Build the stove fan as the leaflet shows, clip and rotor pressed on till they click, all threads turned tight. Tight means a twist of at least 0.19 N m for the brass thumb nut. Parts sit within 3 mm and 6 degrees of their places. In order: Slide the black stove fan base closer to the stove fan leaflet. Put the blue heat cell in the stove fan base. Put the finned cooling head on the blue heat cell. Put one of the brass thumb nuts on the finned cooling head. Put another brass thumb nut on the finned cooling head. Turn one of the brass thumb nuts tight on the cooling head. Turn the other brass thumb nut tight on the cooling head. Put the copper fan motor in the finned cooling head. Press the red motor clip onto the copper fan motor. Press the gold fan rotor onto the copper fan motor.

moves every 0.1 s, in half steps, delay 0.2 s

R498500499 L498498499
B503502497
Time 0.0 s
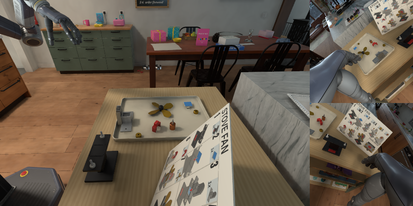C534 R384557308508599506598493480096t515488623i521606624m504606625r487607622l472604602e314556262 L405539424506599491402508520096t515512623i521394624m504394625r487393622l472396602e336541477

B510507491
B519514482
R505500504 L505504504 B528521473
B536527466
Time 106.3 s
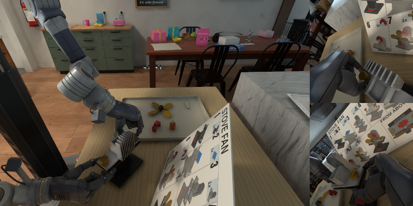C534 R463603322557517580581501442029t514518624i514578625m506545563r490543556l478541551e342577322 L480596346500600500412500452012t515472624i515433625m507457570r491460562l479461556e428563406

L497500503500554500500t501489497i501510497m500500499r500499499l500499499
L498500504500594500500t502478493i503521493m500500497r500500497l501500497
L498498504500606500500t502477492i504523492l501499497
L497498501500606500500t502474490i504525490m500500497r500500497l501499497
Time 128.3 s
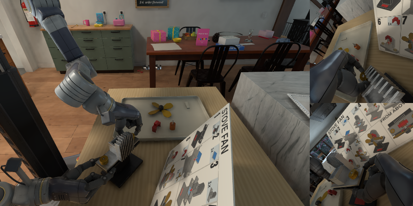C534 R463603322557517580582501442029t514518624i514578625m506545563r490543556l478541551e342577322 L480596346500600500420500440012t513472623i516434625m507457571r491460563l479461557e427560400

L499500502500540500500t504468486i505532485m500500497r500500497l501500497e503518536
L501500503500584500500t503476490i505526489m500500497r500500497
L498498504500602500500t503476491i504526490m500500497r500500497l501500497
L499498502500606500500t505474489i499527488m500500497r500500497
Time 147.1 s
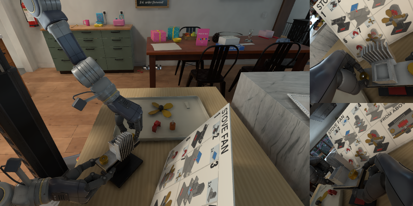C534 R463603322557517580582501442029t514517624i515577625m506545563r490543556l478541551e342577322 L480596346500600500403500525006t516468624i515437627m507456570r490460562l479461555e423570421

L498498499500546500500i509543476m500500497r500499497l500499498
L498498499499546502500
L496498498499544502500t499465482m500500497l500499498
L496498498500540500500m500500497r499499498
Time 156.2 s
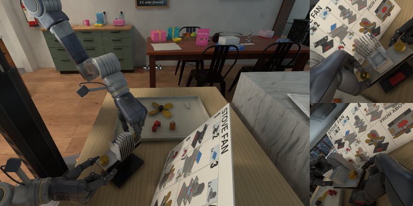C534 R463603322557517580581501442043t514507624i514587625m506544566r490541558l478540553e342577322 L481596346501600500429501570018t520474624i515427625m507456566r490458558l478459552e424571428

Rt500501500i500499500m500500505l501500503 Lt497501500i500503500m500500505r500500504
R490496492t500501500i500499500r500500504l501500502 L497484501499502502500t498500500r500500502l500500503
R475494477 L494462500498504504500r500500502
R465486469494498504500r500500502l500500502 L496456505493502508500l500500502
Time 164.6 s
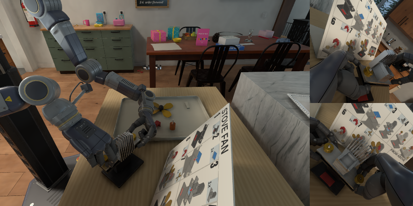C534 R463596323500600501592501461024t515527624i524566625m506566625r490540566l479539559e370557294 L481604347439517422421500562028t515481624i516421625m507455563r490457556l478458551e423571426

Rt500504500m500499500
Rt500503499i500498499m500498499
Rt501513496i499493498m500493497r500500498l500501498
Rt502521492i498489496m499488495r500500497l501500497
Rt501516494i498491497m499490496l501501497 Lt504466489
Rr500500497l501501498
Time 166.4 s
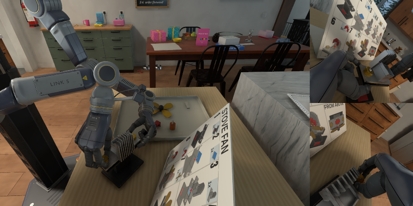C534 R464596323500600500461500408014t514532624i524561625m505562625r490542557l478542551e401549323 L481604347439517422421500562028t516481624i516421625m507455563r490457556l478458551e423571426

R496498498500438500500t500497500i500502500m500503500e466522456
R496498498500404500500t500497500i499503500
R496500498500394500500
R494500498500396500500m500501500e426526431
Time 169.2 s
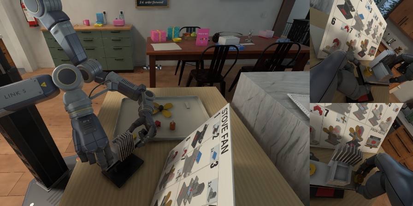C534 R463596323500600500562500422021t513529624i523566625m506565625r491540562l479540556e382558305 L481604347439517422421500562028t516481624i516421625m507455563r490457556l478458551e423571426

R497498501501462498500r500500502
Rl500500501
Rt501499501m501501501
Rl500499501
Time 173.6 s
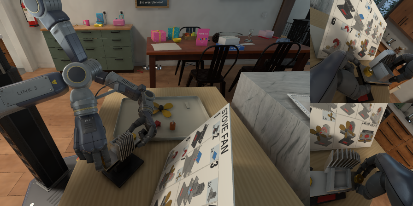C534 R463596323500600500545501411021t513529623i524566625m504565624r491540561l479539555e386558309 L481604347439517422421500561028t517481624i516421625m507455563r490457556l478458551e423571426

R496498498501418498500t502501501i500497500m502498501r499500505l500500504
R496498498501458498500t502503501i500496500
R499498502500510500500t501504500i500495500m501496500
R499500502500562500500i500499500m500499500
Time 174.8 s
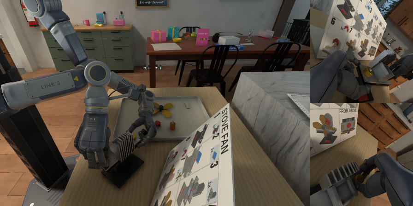C534 R464597323500600501473501404013t514533624i524561625m505561625r490540561l479539555e398552321 L481604346439517422421500562028t517481624i516421625m507455563r490457556l478458551e423571426

R496496500500490500500t500499500i499502500m499501500r500500502l500500502
R496498498501436498500t500498500i499503500m499502499e464524455
R494498498499406497500t500498499m500502499
R494498498498398499500
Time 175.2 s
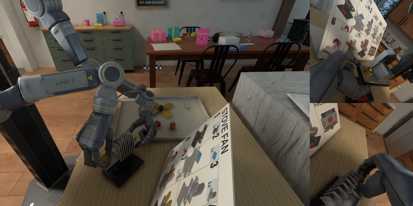C534 R464596323500600501477501403019t514530624i523564625m505564625r490540563l479539556e398552320 L481604347439517422421500562028t516481624i516421625m507455563r490457556l478458551e423571426

R496500498500396500500e429528435
R496500500500396500500
R496500500500396500500e423514441
R496500500500396500500
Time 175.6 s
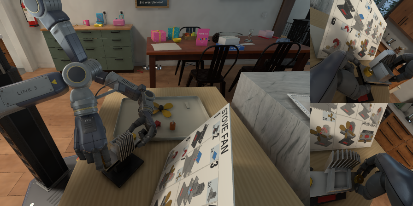C534 R463596323500600500554500416021t514529623i523565625m505565624r490540563l479539556e381559306 L481604347439517422421500562028t516481624i516421625m507455563r490457556l478458551e423571426

R496498498500420500500t500499500
R498498499501462498500r500500501
hold
Rt500499501l500500501
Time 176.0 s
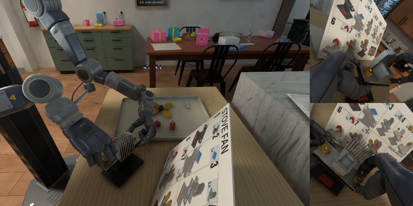C534 R463596323500600500590500457022t514529623i523566625m505565624r490540563l479539556e371560298 L481604347439517422421500562028t516481624i516421625m507455563r490457556l478458551e423571426

Rt501499501i500501500m501501501r500500502l500500502
R498498499500500500500t501502501i501496500m502497501r500501503l500500503
R498498499500496500500t501504500
R498500499500518500500t500505500i500496500m501496500e514496503
R497500501500562500500t501509498i499497499m500496498r500500499l500500499
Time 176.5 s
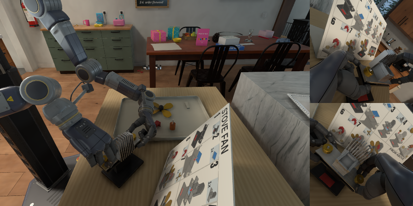C534 R463596323500600501591500459021t515529624i524564625m506564625r490540566l479539559e369560297 L481604347439517422421500562028t516481624i516421625m507455563r490457556l478458551e423571426

R498500504500594500500t502521493i498491497m499491496r500500497l501500497
R498500504500604500500t505528488i498487495m499488494e582488557
R499498502499604502500t505525490m499489495r500500497l501501497
R500498500499604502500t505525490i498486495m499488495r500500497
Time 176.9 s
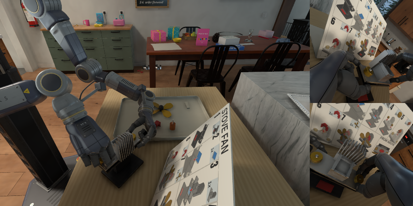C534 R463597323500600501560501420015t513532624i524563625m506562625r490540564l479539558e382559306 L481604347439517422421500562028t516481624i516421625m507455563r490457556l478458551e423571426

R500498500500606500500t505524491r500500497l500500498
R499498502500606500500t505523492i497487496m500489496r500500497l500500498e573454564
R497498501500582500500t503512496i498494498m500495498r500500499l500500499
R497498501500542500500t499500500i500501500m501500500r500500502l500500501
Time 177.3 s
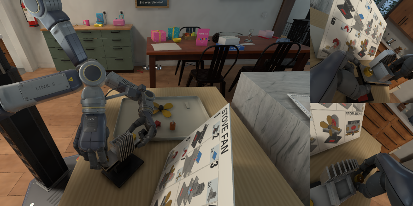C534 R463597323500600501483501401014t513533624i525562625m505561625r490540561l479540555e398552321 L481604347439517422421500562028t516481624i516421625m507455563r490457556l478458551e423571426

R496498500500490500500t500498500i500501500m500501500r500500502
R496498498500436500500t500498500i500502500m500502500
R496498498500406500500t500497500i500502500m500503500
R496498498500398500500e432534434
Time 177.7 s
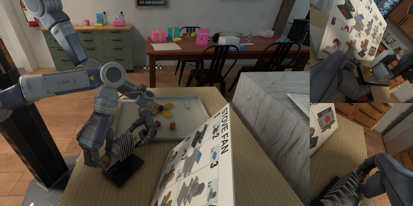C534 R464596323500600501462500408018t513531624i525564625m506563625r490540562l479540555e400550323 L481604347439517422421500562028t516481624i516421625m507455563r490457556l478458551e423571426

R496500500501396498500m500502499
R496500500501396498500t500499500r500500501l500500501e421522435
R496498500498396499500t501499500m500501500r500500502l500500502
R496498498498396499500t501498500i499500500e426506444
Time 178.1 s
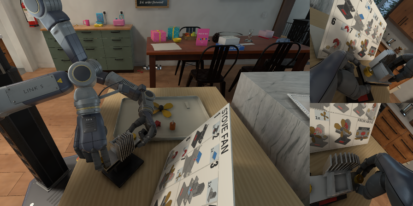C534 R463597323500600501545501411023t513528624i525566625m506566625r490540562l479540556e381559306 L481604347439517422421500562028t516481624i516421625m507455563r490457556l478458551e423571426

R496500498500418500500t501504501i499495500m500497501r500500503l500499503
R496498498500458500500
R497498501500508500500t501505500m500495500
R499500502502562501500t501503499i500498499m500499499e541500532
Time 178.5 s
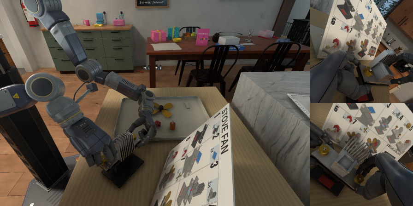C534 R463596323500600500589500455023t514528624i524566625m506566625r490540564l478540558e370560298 L481604347439517422421500562028t516481624i516421625m507455563r490457556l478458551e423571426

R499500502500596500500t502509497i499495498m500497498r500500498l501501498
R499498502498606499500t503515495i499493497m500495497r500500497
R501498503500606500500t503519493i498490497m500492497l501501497e584478558
R502498501500606500500t504524490i498487496m500490496r500500497
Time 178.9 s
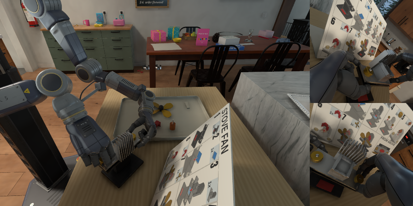C534 R463597323500600501560501420017t514532624i524563625m506563624r490540565l479539558e381560307 L481604347439517423421500562028t516481624i516421625m507455563r490457556l478458551e423571426

R500496500498606499500t505526489i498486495m499489495r500500497l500500498
R498496499498606499500i498486495l500500498
R497496501500584500500t503513496i498493498m500494498r500500499l500500499
R497496503500544500500t500499500i499500500m501500500r500500502l500500501
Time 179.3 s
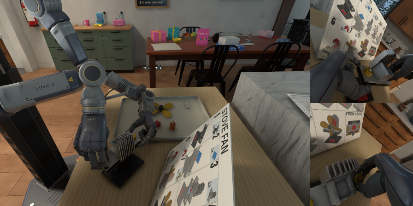C534 R464597323500600500484500401014t513533623i524563625m506562624r491540561l479540555e398553322 L481604347439517422421500562028t516481624i516421625m507455563r490457556l478458551e423571426

R496496500500490500500t500498500i500502500m501502500r500500502e499496491
R496496498500436500500t500497500i500503500m500503500e465522458
R496498498500406500500
R494500500500398500500i500501500
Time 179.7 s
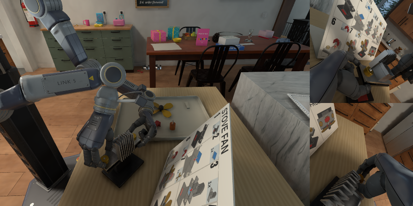C534 R464596323500600500462500407018t513531624i524564625m506563624r491540562l479540556e400551324 L482604347439517422421500562028t517481624i516421625m507455563r490457556l478458551e423571426

R494500500500396500500e428530434
R496500498500396500500m500499500
R496498498500396500500t501499500m500501500r500500502l500500501
R496498500500396500500t501498500l500500502e425506446
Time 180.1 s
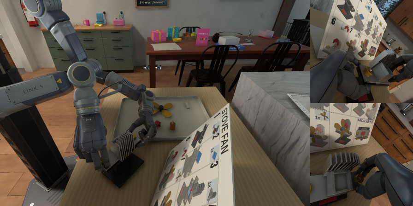C534 R463596323500600500536500407022t513529624i524566625m506566625r491540562l479540556e385559310 L481604347439517422421500562028t516481624i516421625m507455563r490457556l478458551e423571426

R496498500500418500500t501503501i500495500m500497501r499500503l500499503
R498498499501458498500t501503501
R500498500501508498500t501504500i500498500m500496500
R499500502500562500500t501505498i499497499m500499499e544500529
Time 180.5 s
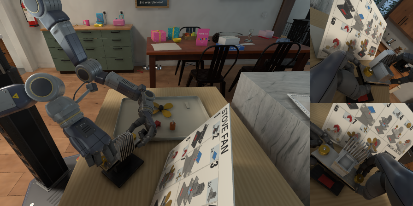C534 R463596323500600500589501455022t514529624i524566625m506566625r490540565l479540558e370561299 L481604347439517422421500562028t516481624i516421625m507455563r490457556l478458551e423571426

R498500504500596500500t502517494i498492497m500494496r500501498l501500498
R499498502500606500500t504525490i498488496m500489495r500500497
R502498501500606500500t505528488i498486495m499487494l501501497e585474561
R502498501500606500500t506531486i498484494m499486494r500500497
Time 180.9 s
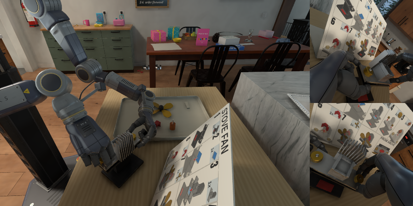C534 R463597323500600501568501427017t514532624i524563625m506563625r490540565l479539559e377561304 L481604347439517422421500562028t516481624i516421625m507455563r490457556l478458551e423571426

R500496500500606500500r500500497l501500498
R497496501499606502500i497483494m500486494l500500498
R497496501499584502500t503516494i498491497m500493497r500500499l500500499
R497496501500544500500t500500499i499500500m499500500r500500502l500500501
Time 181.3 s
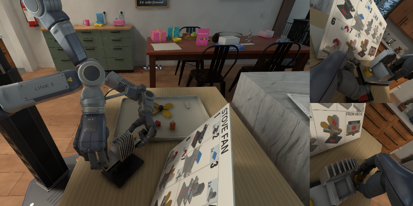C534 R463597323500600501484501401014t513533623i524562625m506562624r490540561l479540555e397553322 L481604347439517422421500561028t517481624i516421625m507455563r490457556l478458551e423571426

R496496500500492500500t500498500i500502500m499501500r500500502e499498491
R496496498500438500500t500498500i500503500m500503500e467524459
R496498498500406500500
R494500500500396500500
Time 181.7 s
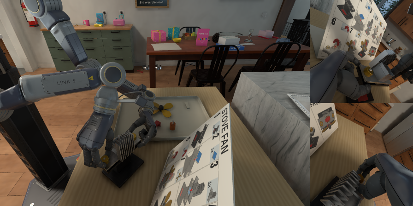C534 R464596323500600500462500407018t513531623i524564625m505563625r490540562l479540556e400551324 L482604347439517422421500562028t517481624i516421625m507455563r490457556l478458551e423571426

R494500500500396500500m500500499e427530436
R496498500500396500500m500499500
R496498500500396500500e422516442
R496500500501396498500t501498500m500501500r500500501l500500501
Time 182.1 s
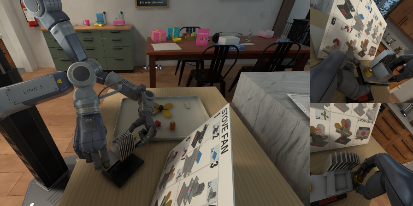C534 R463596323499600501546501411021t513530623i524566625m506565624r490540562l479540556e381560307 L481604347439517422421500562028t517481624i516421625m507455563r490457556l478458551e423571426

R498498499501420498500m500501500e445500460 Lt503466489
R498498499499464497500
Rr500500501l501500501
R497500501500500500500t500499501i500501500m500501501r500500502l500500502
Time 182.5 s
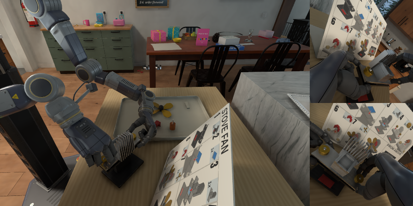C534 R463596323500600501589500455022t514529623i524566625m506565624r490540563l478540557e370561299 L481604347439517422421500562028t516481624i516421625m507455563r490457556l478458551e423571426

Rt501499501
hold
Rr500500501
Rt500504500i500496500m500496500l501500501
R500498500500496500500t500505500m500495500
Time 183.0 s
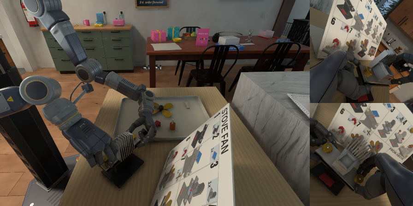C534 R463596323500600500591500458025t515527624i524567625m506567625r490540565l478540559e369561299 L481604347439517422421500562028t516481624i516421625m507455563r490457556l478458551e423571426

R500498500500500500500i500496500m500495500
R497500501500540500500t501507498i499497499m500497498
R497500501502582501500t502523491i498490496m500491495r500501498l500500498e560498539
R498500504500600500500t505535484i497484494m499484492r500500497
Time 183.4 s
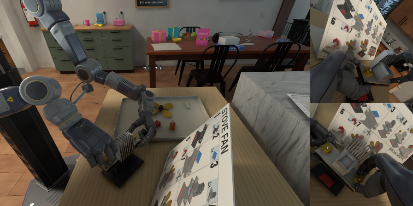C534 R463596323500600500585500448018t515530624i524563625m506563625r490540566l479540560e371562301 L481604346439517422421500562028t516481624i516421625m507455563r490457556l478458551e423571426

R501498503498606499500t505533485r500500497l501500497
R502496501500606500500t505533484i498483494m499484492r500500497e585470561
R500496500500604500500m500485493r500500497l501500498
R500496500500604500500t505530486i498485494m501486493r500500497l500500498
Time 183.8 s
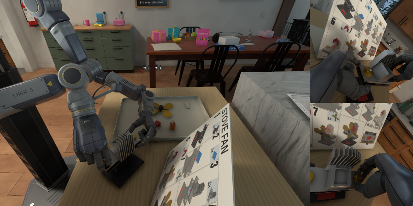C534 R463597323500600501524501403014t514533623i524563625m505562624r490540563l479540557e388558313 L481604347439517422421500562028t516481624i516421625m507455563r490457556l478458551e423571426

R497496501499598502500t503522492i497489497m501490496
R497496501499564502500t502507498i498497499m500497499r500500501l500500501
R497496501500520500500t501499500i499501500m499501500
R496496498501464498500t501497500i500502500m499502500e481514473
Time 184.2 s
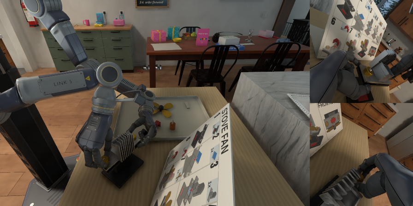C534 R464597323500600500461500408014t513533623i525563625m506562625r490540560l479540555e399552324 L481604346439517422421500561028t516481624i516421625m507455563r490457556l478458551e423571426

R496498498501416498500t501497500i500503500m499503500
R494498498500398500500
R496500500500396500500i500501500e429532436
R496500500500396500500t500498500m501500500r500500501l500500501
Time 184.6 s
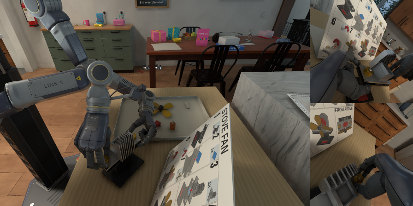C534 R464596323500600501497501400021t514529624i524565625m504565625r490540562l479540556e395554319 L481604347439517422421500561028t516481624i516421625m507455563r490457556l478458551e423571426

R496500500500396500500m501501500r500500502l500500502e423522441
R496498500498396499500m501501500
R496498498498402499500t501502501i499497501m501497501r500500503l500499503e433504451
R498498499501438498500t501503501i499496501
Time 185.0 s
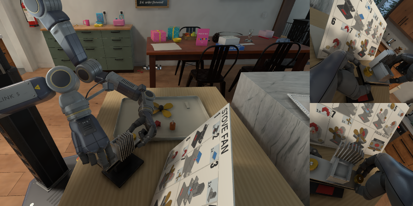C534 R463596323500600500577500436023t514528624i524566625m505566625r490540564l479540558e374562303 L481604347439517422421500562028t516481624i516421625m507455563r490457556l478458551e423572426

R498498499501482498500t501503501i499495500m501496500l500500501
R499500502502536501500t501503499i500497499m500498499
R499500502501582503500t501511497i499494498m500495498r500501498l500501498e559496541
R499500502500602500500t502518494i499491497m500492496r500500497l501500497
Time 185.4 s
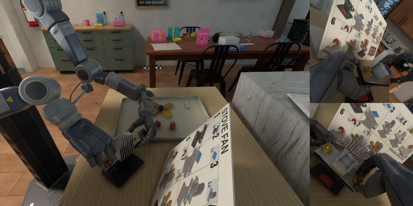C534 R463596323500600501586500449018t515530625i524563626m506563626r491540566l479539560e371562301 L481604346439517422421500562028t516481624i516421625m507455563r490457556l478458551e423571426

R499498502498606499500t503521492i498489496m500490495l501500497e583480555
R499498502500606500500t503521492r500500497
R500498500500604500500t503522492i498489496m499488495r500500497l500500498
R500496500500604500500t504523492i498488496l500500498
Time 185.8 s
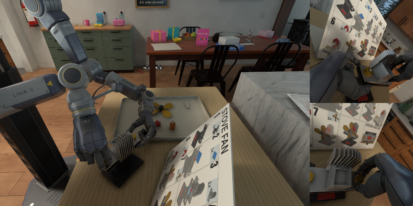C534 R463597323500600501533501406015t514532624i524561625m507562625r491540563l479539557e383560310 L481604347439517423421500562028t516481624i516421625m507455563r490457556l478458551e423571426

R498496499500598500500t503518494i498491497m499491496
R497496501500564500500t501506498i499497499m500497499r500500501l500500501
R497498501500518500500t500499500i500501500m501501500e517482507
R496498498500462500500t500498500i500502500m501502500
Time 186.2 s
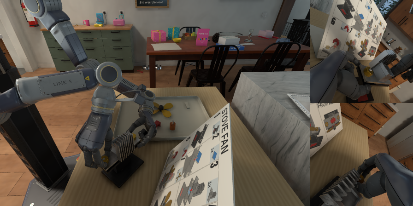C534 R464597323500600500461500408014t514532624i524561625m506562625r491540560l479539555e399552324 L481604347439517423421500562028t516481624i516421625m507455563r490457556l478458551e423571426

R496498498500418500500t500497500i500503500m500503500
R496498498500400500500
R496498500500396500500e429534435
R496500500500396500500
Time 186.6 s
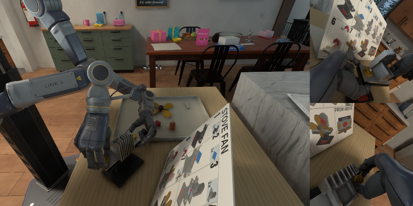C534 R464596323500600501497501400021t514529624i524564625m506565625r491540562l479539556e395555320 L481604347439517422421500562028t516481624i516421625m507455563r490457556l478458551e423571426

R496500500500396500500i500501500r500500501l500500501e420522442
R496498498500396500500t501499500m500501500r500500502l500500502
R496498498500402500500t501503501i500496500m500496500r499500504l500500503e432504451
R496500498501436498500m500495500
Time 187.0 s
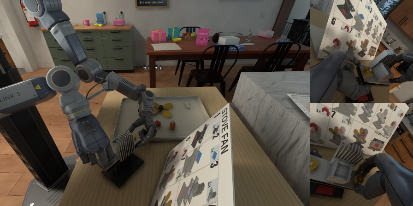C534 R463596323499600500577501436023t514528624i524566625m506566625r491540563l479539557e374562304 L481604347439517422421500562028t516481624i516421625m507455563r490457556l478458551e423571426

R498498499501482498500t500504500i499498500
R499500502500538500500t501505498i499497499m500499499
R499500502500582500500t502513495i498493497m500496497r500501498l501500498e558496539
R499500502500602500500t503518494i499491497m500493497r500500497
